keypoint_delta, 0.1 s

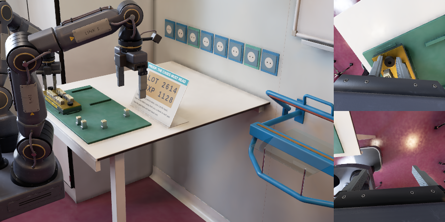R -101 481 1240, 0 100 0, 60 0 -80, 110. L -544 761 1962, 0 100 0, 99 0 12, 32. Base. Camera 818, 1 41 91, 100 -1 0

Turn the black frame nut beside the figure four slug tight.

R500500500 L501500500490499524510499474
